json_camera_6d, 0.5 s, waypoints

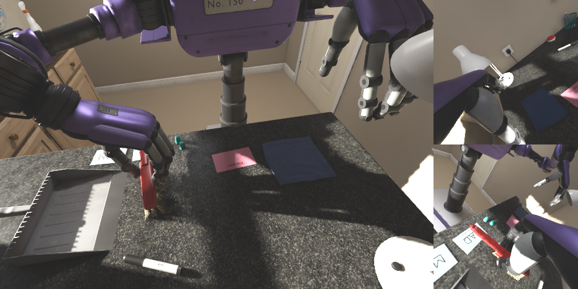R -200 63 601, 9 76 64, 94 -27 20, 30, tips 26 51 218, 36 107 219, 7 107 219, -22 106 213, -48 106 191. L 319 -142 524, 7 71 71, -14 -69 71, 168, tips 26 19 216, 37 -182 218, 7 -183 219, -22 -184 213, -49 -181 180. Camera 1423, -7 -71 -70
{"right": {"position": [-0.200, 0.063, 0.601], "rotation": [-0.325, -0.585, 0.743, 0.942, -0.275, 0.195], "gripper": 0.030, "thumb": [0.026, 0.051, 0.218], "index": [0.036, 0.107, 0.219], "middle": [0.007, 0.107, 0.219], "ring": [-0.022, 0.106, 0.213], "little": [-0.048, 0.106, 0.191]}, "left": {"position": [0.319, -0.142, 0.524], "rotation": [-0.988, 0.149, -0.050, -0.141, -0.693, 0.707], "gripper": 0.168, "thumb": [0.026, 0.019, 0.216], "index": [0.037, -0.182, 0.218], "middle": [0.007, -0.183, 0.219], "ring": [-0.022, -0.184, 0.213], "little": [-0.049, -0.181, 0.180]}}

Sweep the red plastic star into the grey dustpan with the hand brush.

{"right": {"position": [-0.270, 0.075, 0.594], "rotation": [-0.169, -0.613, 0.772, 0.982, -0.174, 0.077], "gripper": 0.015, "thumb": [0.025, 0.084, 0.207], "index": [0.036, 0.089, 0.214], "middle": [0.007, 0.099, 0.216], "ring": [-0.022, 0.100, 0.210], "little": [-0.048, 0.107, 0.191]}, "left": {"position": [0.319, -0.142, 0.524], "rotation": [-0.987, 0.150, -0.051, -0.141, -0.692, 0.708], "gripper": 0.168, "thumb": [0.026, 0.019, 0.216], "index": [0.037, -0.182, 0.218], "middle": [0.007, -0.183, 0.219], "ring": [-0.022, -0.184, 0.213], "little": [-0.049, -0.181, 0.180]}}
